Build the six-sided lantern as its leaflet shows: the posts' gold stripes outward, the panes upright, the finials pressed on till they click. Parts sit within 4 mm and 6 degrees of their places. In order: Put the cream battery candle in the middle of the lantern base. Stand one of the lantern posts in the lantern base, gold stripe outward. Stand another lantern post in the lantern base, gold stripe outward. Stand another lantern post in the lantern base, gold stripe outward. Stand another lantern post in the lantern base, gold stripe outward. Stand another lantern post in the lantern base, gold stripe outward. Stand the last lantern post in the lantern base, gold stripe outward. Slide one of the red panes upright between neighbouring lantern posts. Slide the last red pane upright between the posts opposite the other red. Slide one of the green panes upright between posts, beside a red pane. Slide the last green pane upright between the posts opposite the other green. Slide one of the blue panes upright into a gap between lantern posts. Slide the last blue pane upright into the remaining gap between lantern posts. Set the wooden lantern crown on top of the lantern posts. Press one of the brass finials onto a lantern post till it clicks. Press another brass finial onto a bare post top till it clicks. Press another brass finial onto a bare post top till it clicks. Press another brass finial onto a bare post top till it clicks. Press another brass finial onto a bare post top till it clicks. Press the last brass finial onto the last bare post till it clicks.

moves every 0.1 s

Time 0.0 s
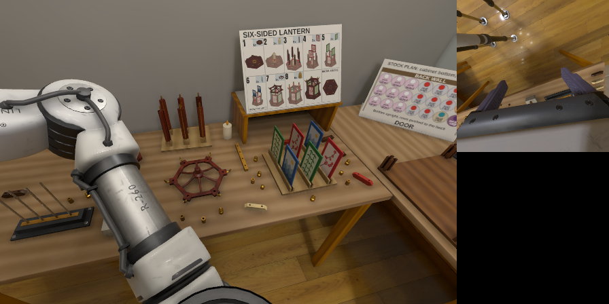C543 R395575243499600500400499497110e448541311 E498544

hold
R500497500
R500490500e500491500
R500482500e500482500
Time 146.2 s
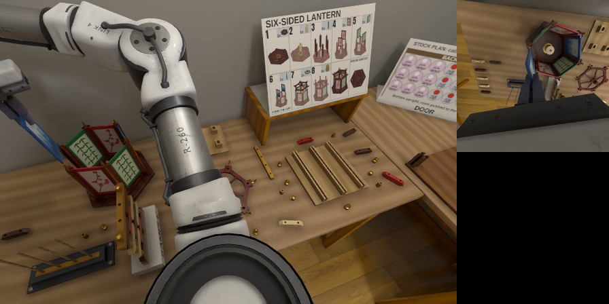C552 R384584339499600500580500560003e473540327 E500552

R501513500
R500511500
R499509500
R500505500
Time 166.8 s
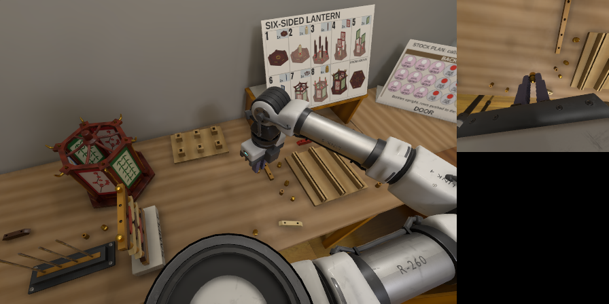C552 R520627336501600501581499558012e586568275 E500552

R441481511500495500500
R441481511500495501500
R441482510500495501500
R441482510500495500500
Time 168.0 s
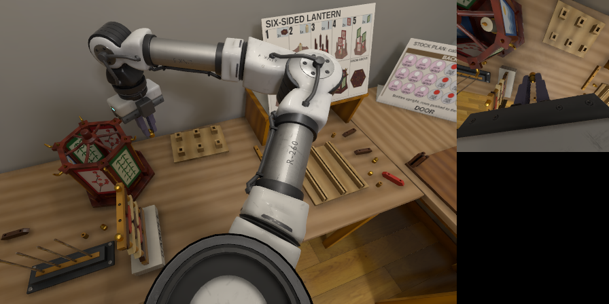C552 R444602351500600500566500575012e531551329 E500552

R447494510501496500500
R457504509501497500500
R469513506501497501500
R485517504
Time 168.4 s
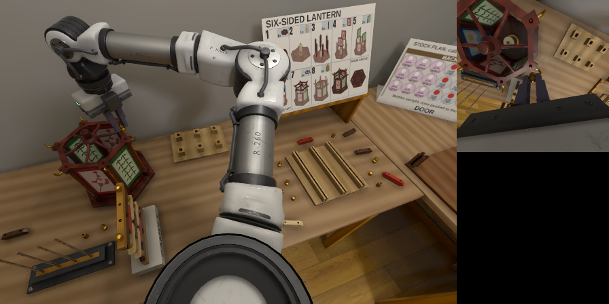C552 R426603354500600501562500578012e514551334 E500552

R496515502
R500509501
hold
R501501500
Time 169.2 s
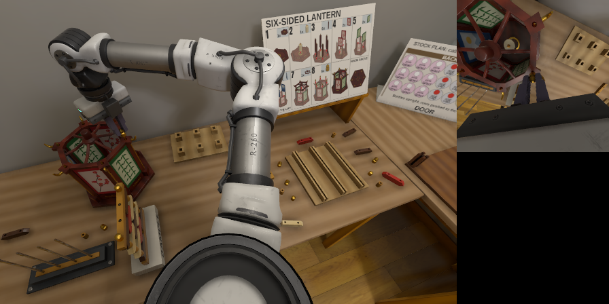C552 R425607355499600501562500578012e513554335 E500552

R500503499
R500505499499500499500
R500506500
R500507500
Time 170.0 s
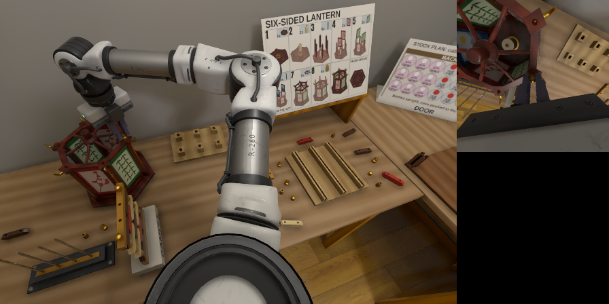C552 R424611355500600501562499578012e512556336 E500552

R500514500
hold
R501511500
R501507500
R501502500
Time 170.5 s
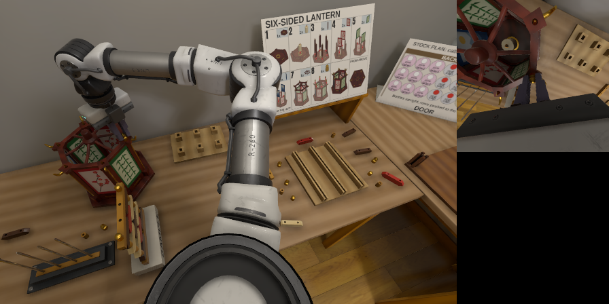C552 R424612355500600501562499578012e512556336 E500552

R500498500
R500496500
R500495500
hold
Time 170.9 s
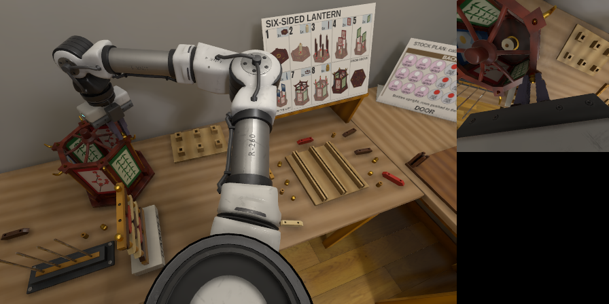C552 R425611354501600500562500578012e512555335 E500552

hold
hold
R500503500
R500505500
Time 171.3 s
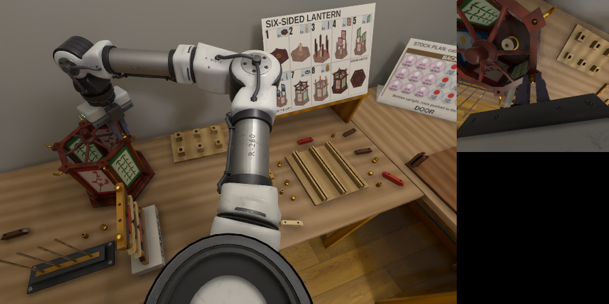C552 R425611354501600500562500578012e512555335 E500552

R500504500
hold
hold
R500502500500500500518
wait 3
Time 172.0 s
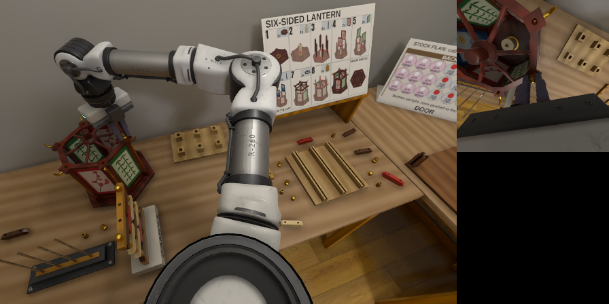C552 R425612355500600500562499578012e512556335 E500552

hold
hold
R500494499
R500484500
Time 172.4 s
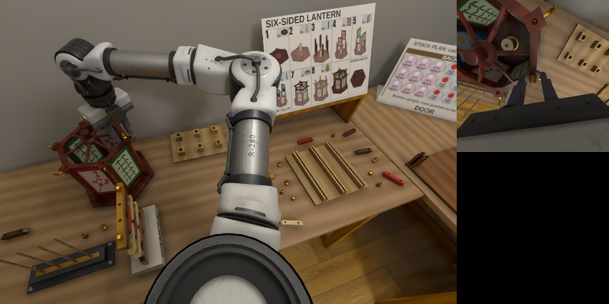C552 R425611354500600500562500578030e512555335 E500552

R510477501500498500500
R529478503500495500500
R547488504500492500500
R556503506500490500500e551508488
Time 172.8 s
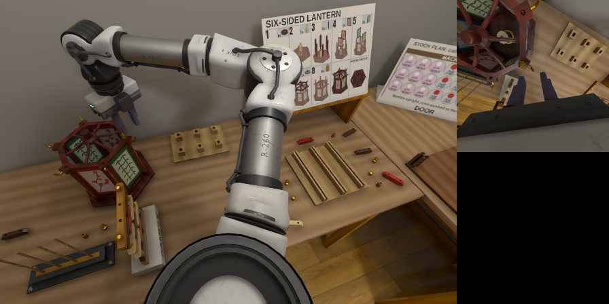C552 R435604355500600501557499582030e522552333 E500552

R559514506500489500500
R560519505500489500500
R560520505500489500500
R559521505499489500500
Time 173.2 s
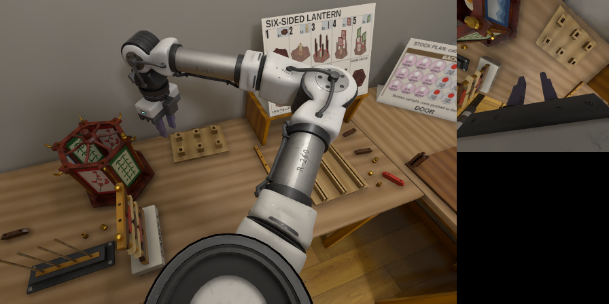C552 R461610357500600501543499590030e545558324 E500552

R559521505499489499500
R559522506500489499500
R559522505500489500500
R560521505500489500500
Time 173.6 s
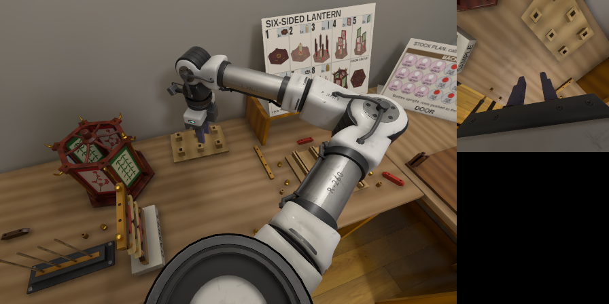C552 R486620359500600501528499596030e562564312 E500552

R560521505500489500500e533516466
R559521506500490499500e529517467
R559521506500490499500e524514469
R559521505500489500500
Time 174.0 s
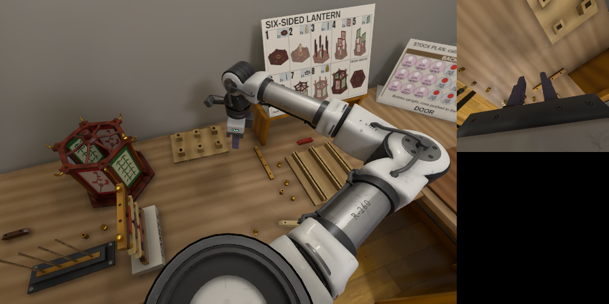C552 R511629361500600500513499599030e575571298 E500552

R559522505500489500500
R558523505500489500500
R556524506500490499500
R552526505500490499500
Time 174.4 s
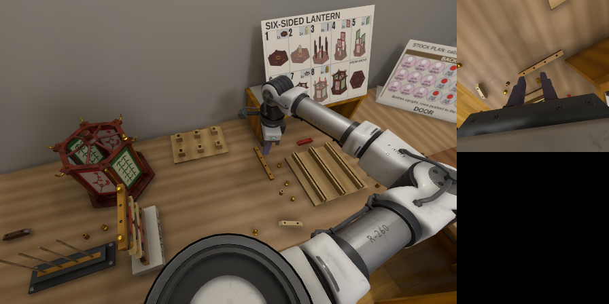C552 R535639363500600500497500600030e581576286 E500552

R544527504500492500500
R533527503500494500500
R520524502
R509519501501498499500
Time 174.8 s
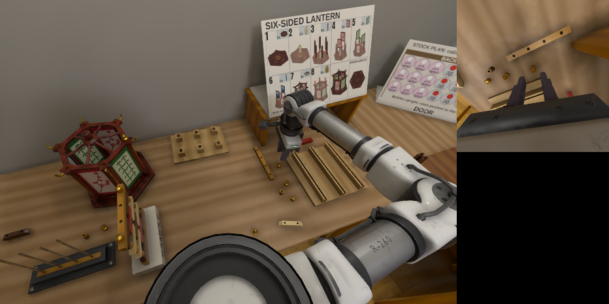C552 R550650364500600500488500599030e583581282 E500552

R503512500e500510499
R501505500e500506500
hold
R500499500
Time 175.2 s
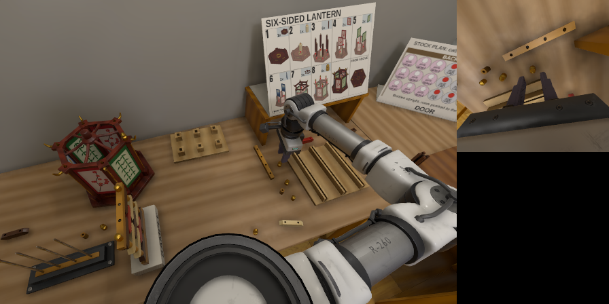C552 R551652364501600501487500599030e583581281 E500552

hold
R500504500
R500510500
R499516500
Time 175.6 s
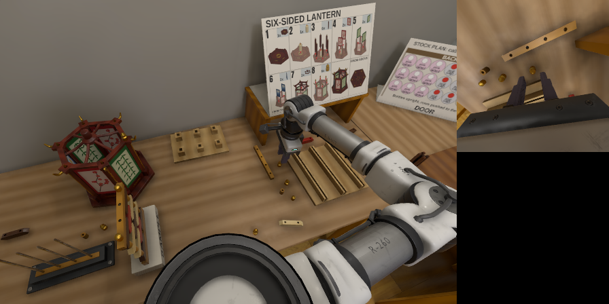C552 R551654364501600501487499599030e583582281 E500552

R499520500
R499518500
R500513500
R500508500
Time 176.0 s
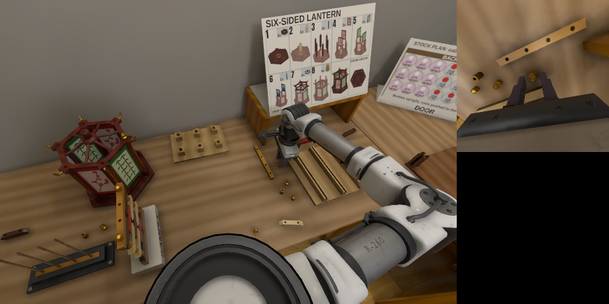C552 R550661364501600500487500599030e582586282 E500552

R500504500
hold
hold
R500500500500500500470
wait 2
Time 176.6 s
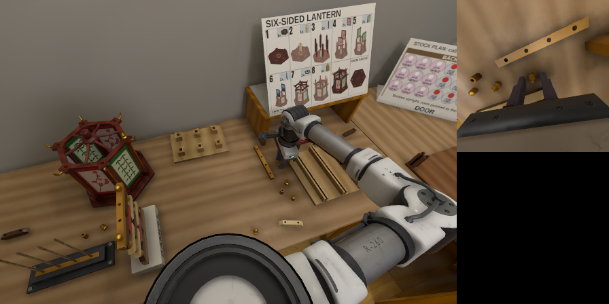C552 R550662364501600501487500599030e582586282 E500552

hold
hold
hold
R500498500
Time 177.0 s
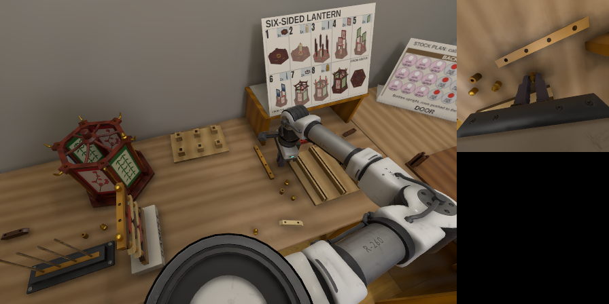C552 R550662364501600501487500599012e582586282 E500552

R499490500
R496479500
R485468501500499500500
R471462502
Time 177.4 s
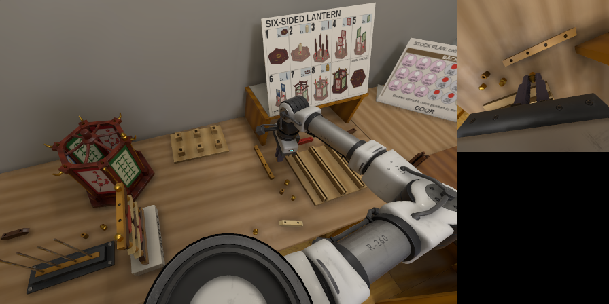C552 R546652365501600501486499599012e583582282 E500552

R457463503499498501500
R448467503499497501500e489487524
R442472503500497500500e484491530
R440475503500497500500
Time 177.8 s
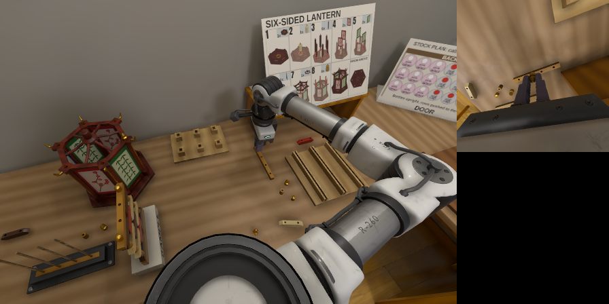C552 R524639366501600501482500598012e578576292 E500552

R440477503500497500500
R440477503500497500500
R440477503500497500500
R440477503500497501500
